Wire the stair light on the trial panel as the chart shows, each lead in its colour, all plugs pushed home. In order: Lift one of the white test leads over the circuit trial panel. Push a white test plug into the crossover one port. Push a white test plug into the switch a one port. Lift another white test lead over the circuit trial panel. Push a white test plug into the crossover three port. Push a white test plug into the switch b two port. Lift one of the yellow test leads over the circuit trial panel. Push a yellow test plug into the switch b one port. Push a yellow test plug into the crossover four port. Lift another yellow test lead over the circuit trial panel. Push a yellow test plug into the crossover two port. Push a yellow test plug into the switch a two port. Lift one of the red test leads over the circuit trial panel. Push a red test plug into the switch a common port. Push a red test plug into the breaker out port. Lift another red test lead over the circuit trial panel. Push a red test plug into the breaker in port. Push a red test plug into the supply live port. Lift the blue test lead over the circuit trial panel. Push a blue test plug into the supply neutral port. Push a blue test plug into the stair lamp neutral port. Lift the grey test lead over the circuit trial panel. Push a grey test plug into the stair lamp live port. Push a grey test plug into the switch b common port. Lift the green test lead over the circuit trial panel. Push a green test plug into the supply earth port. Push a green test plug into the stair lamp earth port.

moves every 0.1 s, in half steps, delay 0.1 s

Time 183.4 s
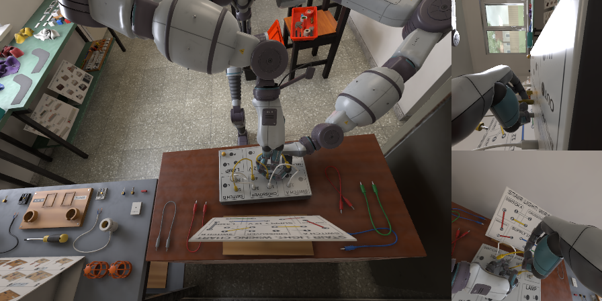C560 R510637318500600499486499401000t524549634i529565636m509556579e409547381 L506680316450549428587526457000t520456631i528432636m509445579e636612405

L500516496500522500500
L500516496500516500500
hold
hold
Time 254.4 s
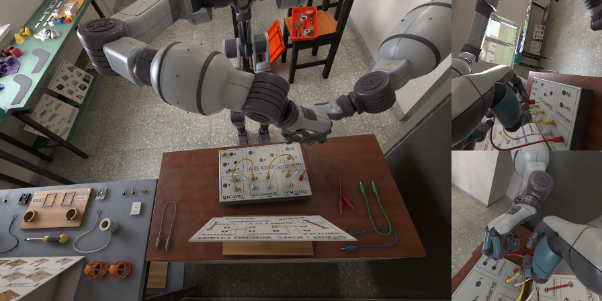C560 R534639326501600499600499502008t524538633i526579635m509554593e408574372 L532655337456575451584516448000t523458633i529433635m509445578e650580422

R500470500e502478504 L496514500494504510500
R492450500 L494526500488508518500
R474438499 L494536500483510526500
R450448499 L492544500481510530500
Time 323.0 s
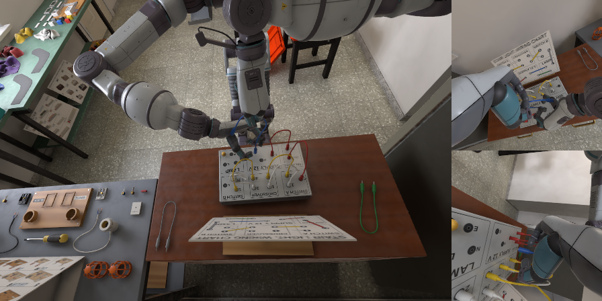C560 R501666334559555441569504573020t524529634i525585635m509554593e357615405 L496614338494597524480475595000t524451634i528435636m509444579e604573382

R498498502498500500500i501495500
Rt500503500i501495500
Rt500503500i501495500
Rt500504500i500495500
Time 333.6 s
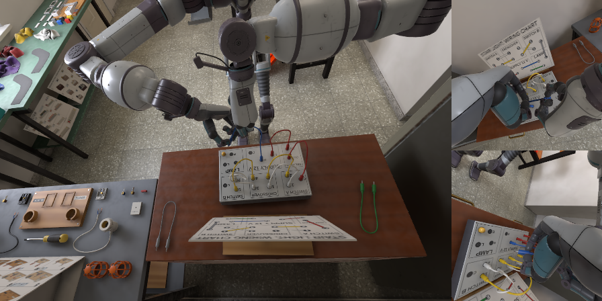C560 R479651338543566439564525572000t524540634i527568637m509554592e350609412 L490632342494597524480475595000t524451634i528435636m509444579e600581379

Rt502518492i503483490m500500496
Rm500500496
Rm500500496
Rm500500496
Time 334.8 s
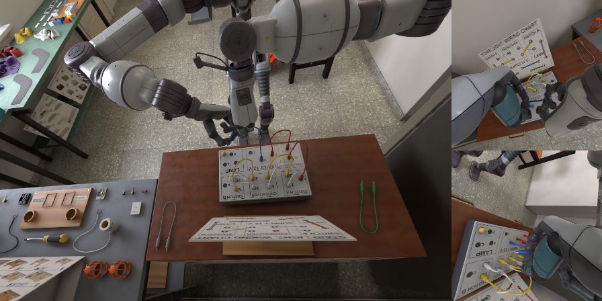C560 R479651339543566439564525572000t523542633i529567636m509555579e350609412 L490632342494597524480475595000t524451634i528435636m509444579e600581379

hold
Lt503485491i503514491m500500501
R500502500 Lt501495495i501503495m500501506
Lt501506499i499491499m500501511
Lt500510500i498487500m500499508
Lt500512501i498487501m500500506
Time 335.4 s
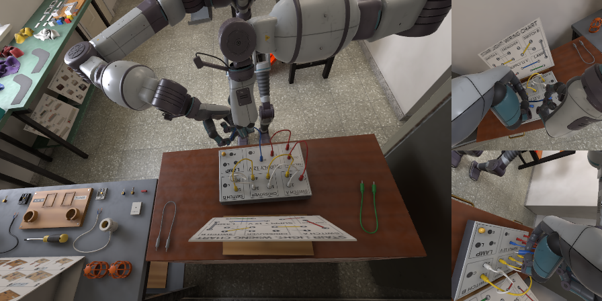C560 R479651339543566439564525572000t523542633i529567636m509556579e350609413 L490632342494597524480475595000t524453632i527431634m509446587e600581379

Lt500506501i499494501m500501504
Lt500502500m500501504
hold
L500502500
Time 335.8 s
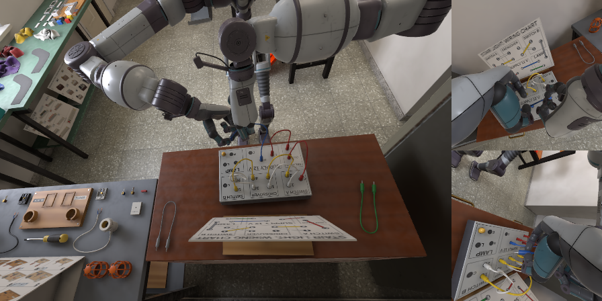C560 R479651339543566439564525572000t523542633i529567636m509556579e350609413 L490632342494597524480475595008t524462633i526422636m509446593e600581379

hold
R500506498502500494500 L500490500
R498514496504500486500 L500468500
R498528494508500478500 L510448500e508470508
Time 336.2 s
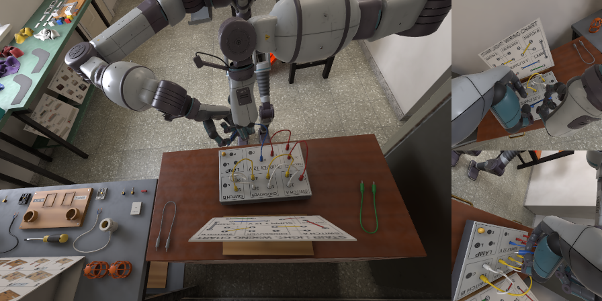C560 R480652338545566439565523572000t523542633i529567636m509556579e350610413 L490630342493597524480475595008t524462633i526422636m509446593e600581379

R498536492511500472500 L528438501e522464516
R498544490513502466500 L554444501
R498544490513502464500 L576464502
R500548490513502464500 L588480502
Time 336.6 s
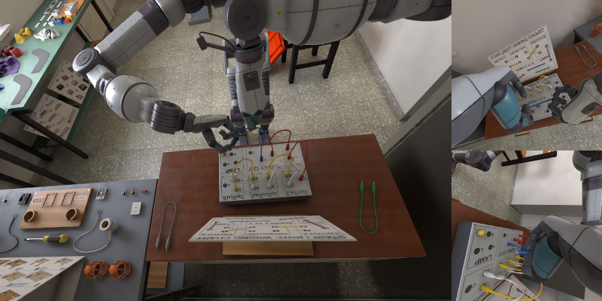C560 R479659337557560444568503573000t523542633i529567636m509556579e348618417 L497619343494597524480475595008t524462633i526422636m509446593e605575382

R502548490511502464500e506564522 L590484502e573500544
R500552492509502470500 L578486502e563500541
R498554494506500478500 L558488501e547498533
R498550496504500488500e514556514 L534494501
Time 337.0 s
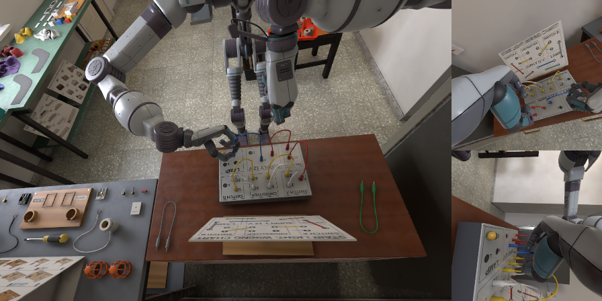C560 R480669335569551448567482572000t523542633i529567636m509556579e349631421 L514616343493597524480476595008t524462633i526422636m509446593e620576391

R500540498e514546512
R500524500e508528508
Re502510504
hold
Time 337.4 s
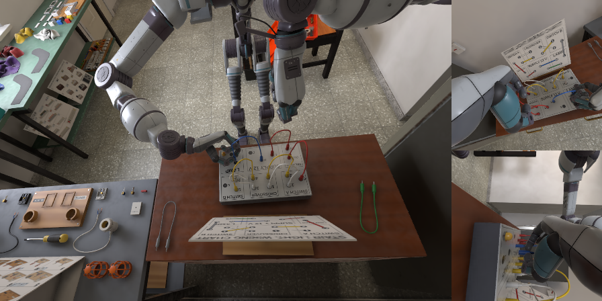C560 R480676335571549449567479572000t523542633i529567636m509556579e352640424 L517615343493597524480475595008t524462633i526422636m509446593e623575394

hold
hold
hold
hold
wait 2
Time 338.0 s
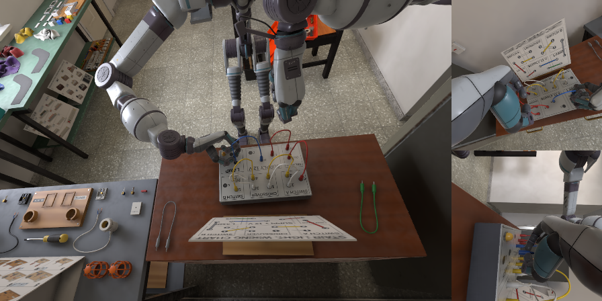C560 R480676335570549449567479571000t523542633i529567636m509556579e352640424 L517615343494597524480475595008t524462633i526422636m509446593e623575394

R500502498
R498506498
R498512498
R500514498
R500512500
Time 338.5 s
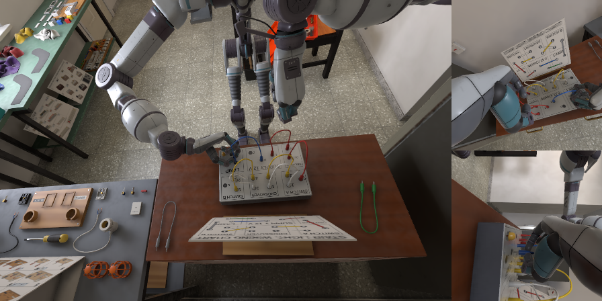C560 R480677335570549449567479571000t523542633i529567636m509556579e352641424 L517615343494597524480475595008t524462633i526422636m509446593e623575394

R500510500
hold
hold
L500500500
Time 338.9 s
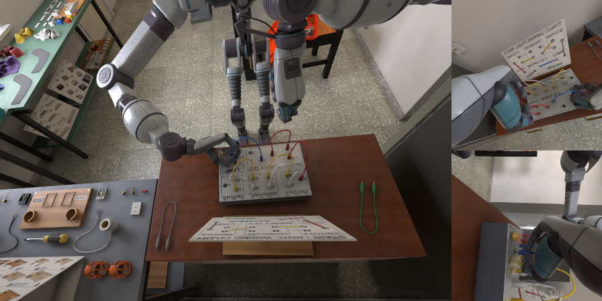C560 R480679335570549449567479571000t522542633i529567636m509556579e352642424 L517615343494597524480475595008t524462633i526422636m509446593e623575394

hold
hold
R502508500
R504514502498502500500
R502520500500508500500
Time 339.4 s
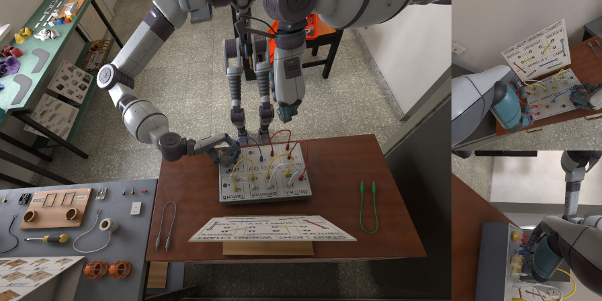C560 R480679335570549449567479571000t522543633i529567636m509556579e352642424 L517615344494597524480475595008t524462633i526422636m509446593e623575394

R500520498502514498500
R500520498504522496500e488502522
R500520498502526496500
R500520498502510498500
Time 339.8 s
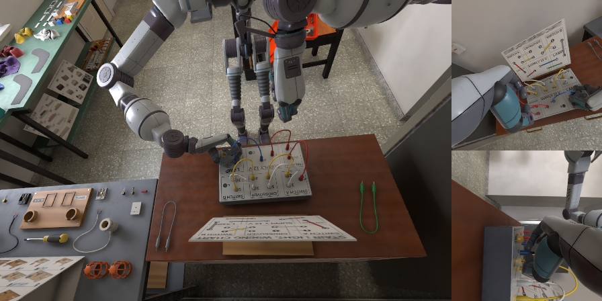C560 R480681334565549441574477563000t520543632i529567635m509556579e351643427 L517615344493597524480475595008t524462633i526422636m509446593e623575394

R498520496502490498500t507516493
R500516494500478498500e522528486
R500516496500478498500e526536487
R500516498500486500500e520528492
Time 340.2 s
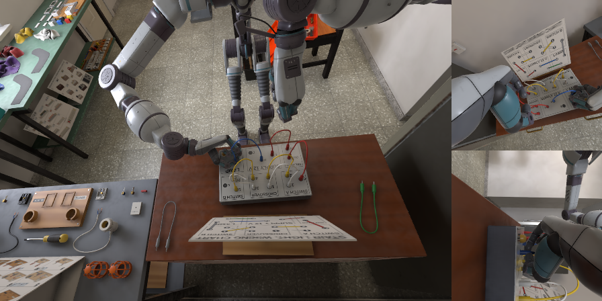C560 R480682334569548446570476567000t520543632i529567635m509556579e352645427 L517615344494597524480475595008t524462633i526422636m509446593e623575394

R500516498500494500500
hold
hold
R500508498t504512495i501488493
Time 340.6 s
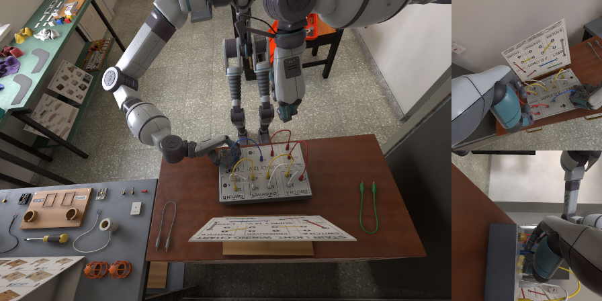C560 R480682335571548449567476570000t520543632i529567635m509556579e354648426 L517615344494597524480475595008t524462633i526422636m509446593e623575394

R500500500t501504499i500495498
R500498500t501500500i501500500
R498496502t500499500i501500500
R482488514i501500499
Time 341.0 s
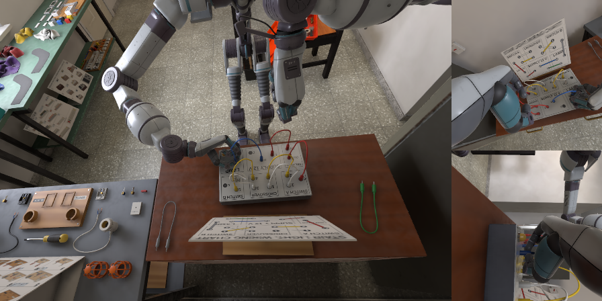C560 R480682335571549449567476570000t520542633i528568636m509556579e354647426 L517615343494597524480475595008t524462633i526422636m509446593e623575394

R461476527t500499499i500500499
R441462541500506496500t500497499i500503499
R435456547502512492500t501494500i499508500m500499504e448476579
R447470539506520488500t503495501i499509500m500500507e462502587
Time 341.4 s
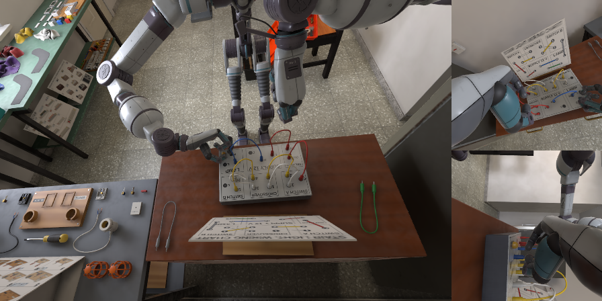C560 R471676341570548447569475568003t520540632i528570635m509556579e348644433 L517615343493597524480475595008t524462633i526422636m509446593e623575394

R465488523510528484500t503498501m500500507e476520579
R478502514510532480500t503501501i499503500m500500507e488532576
R482506510510532480500t501502501m499499506e496542576
R482506510510534480500m499499505e504552578
